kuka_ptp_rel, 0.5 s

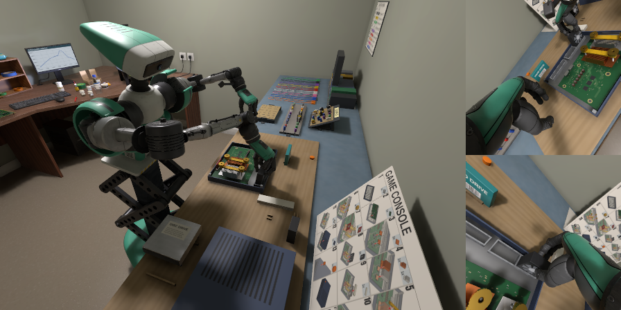R joints 110 14 -104 89 68 -78 78, 554 24 81, -10 -12 -99, 99 -3 -10, 20, tips 14 30 124, 24 64 125, 7 65 125, -10 43 56, -22 41 51. L joints 145 107 -118 134 88 -73 5, 399 321 163, 1 0 -100, -91 42 0, 32, tips 15 -23 124, 24 -70 125, 6 -70 125, -10 -40 66, -21 -39 60. Torso joints 204. Base. Camera 698 -702 644, -29 78 -55, 94 34 -1

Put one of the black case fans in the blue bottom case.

R: PTP_REL {A1 -0.13, A2 0.68, A3 -1.70, A4 4.93, A5 -5.94, A6 0.35, A7 6.14}
R: GRIP(4.9)
L: PTP_REL {A1 0.00, A2 0.09, A3 0.01, A4 -0.01, A5 0.02, A6 -0.02, A7 -0.08}
L: GRIP(32.2)
